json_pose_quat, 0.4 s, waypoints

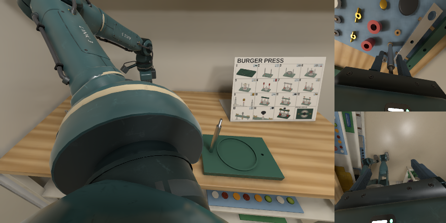R 307 -281 263, 0 0 -100, 0 -100 0, 110. L 140 663 121, 0 1 -100, 11 99 1, 36. Base. Head 72 39. Camera 55 81 483, 23 74 -64, 95 -30 0
{"right": {"position": [0.307, -0.281, 0.263], "rotation": [0.001, -1.000, 0.000, 0.000], "gripper": 0.110}, "left": {"position": [0.140, 0.663, 0.121], "rotation": [0.000, 0.056, 0.998, 0.003], "gripper": 0.036}, "base": [0.000, 0.000, 0.000], "head": [1.263, 0.688]}

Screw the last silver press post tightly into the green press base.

{"left": {"gripper": 0.000}}
